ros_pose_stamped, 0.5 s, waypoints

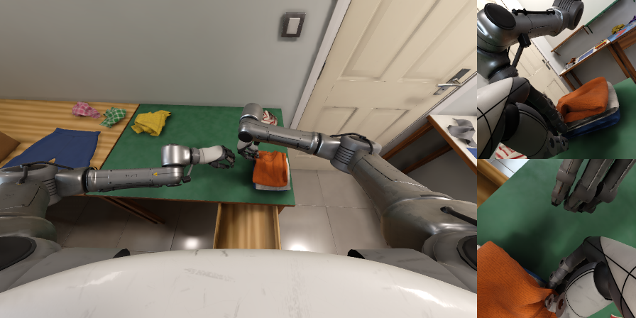R 556 -77 875, -3 -58 -81, 4 81 -59, 4, tips 17 41 133, 25 60 135, 8 63 136, -11 62 132. L 487 43 910, 14 -45 -88, -27 84 -47, 4, tips 17 -40 135, 25 -60 135, 7 -61 135, -11 -61 131. Base. Head 0 56. Camera 127 1 1498, 56 0 -83, 0 -100 0
right_pose: {position: {x: 0.5557, y: -0.0766, z: 0.8753}, orientation: {x: -0.021, y: -0.951, z: 0.307, w: 0.008}}
right_gripper: {position: 0.0038}
right_thumb: {thumb_x: 0.0171, thumb_y: 0.0414, thumb_z: 0.1331}
right_index: {index_x: 0.0250, index_y: 0.0600, index_z: 0.1353}
right_middle: {middle_x: 0.0077, middle_y: 0.0627, middle_z: 0.1363}
right_ring: {ring_x: -0.0112, ring_y: 0.0622, ring_z: 0.1320}
left_pose: {position: {x: 0.4872, y: 0.0431, z: 0.9096}, orientation: {x: -0.150, y: 0.958, z: -0.240, w: 0.034}}
left_gripper: {position: 0.0039}
left_thumb: {thumb_x: 0.0168, thumb_y: -0.0403, thumb_z: 0.1346}
left_index: {index_x: 0.0247, index_y: -0.0601, index_z: 0.1355}
left_middle: {middle_x: 0.0066, middle_y: -0.0608, middle_z: 0.1351}
left_ring: {ring_x: -0.0111, ring_y: -0.0610, ring_z: 0.1313}
base: {forward: 0.0000, left: 0.0000, turn_left: 0.000}
head: {pan: 0.002, tilt: 0.978}

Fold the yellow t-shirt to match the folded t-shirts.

right_pose: {position: {x: 0.5581, y: -0.0746, z: 0.8778}, orientation: {x: -0.020, y: -0.954, z: 0.299, w: 0.004}}
right_gripper: {position: 0.0286}
right_thumb: {thumb_x: 0.0150, thumb_y: 0.0280, thumb_z: 0.1348}
right_index: {index_x: 0.0248, index_y: 0.0735, index_z: 0.1358}
right_middle: {middle_x: 0.0064, middle_y: 0.0735, middle_z: 0.1355}
right_ring: {ring_x: -0.0112, ring_y: 0.0732, ring_z: 0.1310}
left_pose: {position: {x: 0.4873, y: 0.0429, z: 0.9096}, orientation: {x: -0.143, y: 0.959, z: -0.241, w: 0.034}}
left_gripper: {position: 0.0038}
left_thumb: {thumb_x: 0.0166, thumb_y: -0.0399, thumb_z: 0.1349}
left_index: {index_x: 0.0247, index_y: -0.0601, index_z: 0.1360}
left_middle: {middle_x: 0.0066, middle_y: -0.0613, middle_z: 0.1353}
left_ring: {ring_x: -0.0111, ring_y: -0.0618, ring_z: 0.1313}
base: {forward: -0.0001, left: -0.0004, turn_left: 0.000}
